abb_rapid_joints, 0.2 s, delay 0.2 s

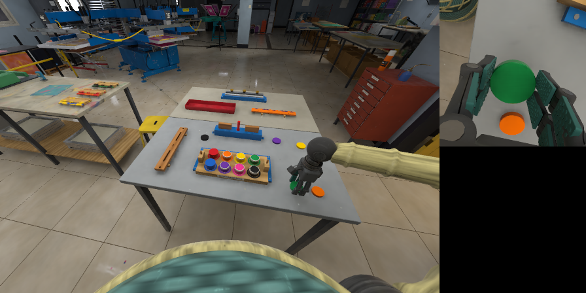R joints 129 82 40 136 85 78 -23, 480 -385 79, 0 0 -100, 97 -26 0, 53. Torso joints 687. Base. Head -4 43. Camera 132 -8 680, 72 -6 -69, -8 -100 0
MoveAbsJ [128.7,81.8,39.7,135.8,85.1,77.9,-22.8], vmax, fine, tool0;
g_MoveTo 53.1;
Set_torso [686.6];
Set_base [0.0,0.0,0.0];
Set_head [-4.4,43.4];

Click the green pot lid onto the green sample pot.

MoveAbsJ [126.5,68.9,45.8,129.3,93.8,74.6,-20.0], vmax, fine, tool0;
g_MoveTo 43.3;
